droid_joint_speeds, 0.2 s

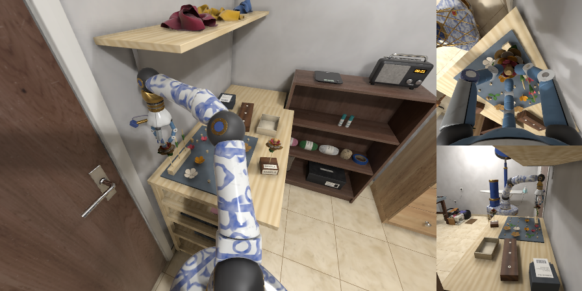R joints -139 -48 -112 62 -43 95 51, 590 -87 1045, -2 0 -100, 81 -59 -2, 23, tips 0 -20 147, 17 10 146, -17 9 146. Torso joints 470. Base. Camera 6 98 1504, 60 -48 -65, -62 -78 0

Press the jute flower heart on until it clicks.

[-0.02, 0.00, 0.00, 0.02, -0.01, -0.03, 0.03, 0.90, 0.000, 0.025, 0.000, -0.021, -0.011, 0.000, 0.023, -0.013, -0.002, 0.000, 0.000, 0.000, 0.00]
